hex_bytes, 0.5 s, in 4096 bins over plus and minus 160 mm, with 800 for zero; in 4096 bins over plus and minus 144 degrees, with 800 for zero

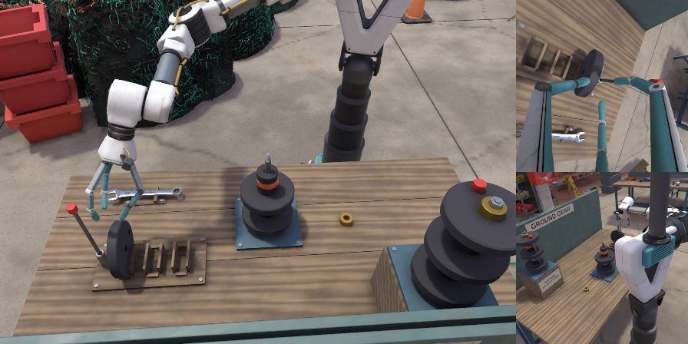R -380 773 592, -28 86 -42, -96 -28 8, 55, tips 0 -34 200, 29 17 199, -29 17 199. Base. Camera 971, -1 73 68, 100 1 0

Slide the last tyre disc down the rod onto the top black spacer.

815740A7C8008017F8B00800800800800800800800800800800800800
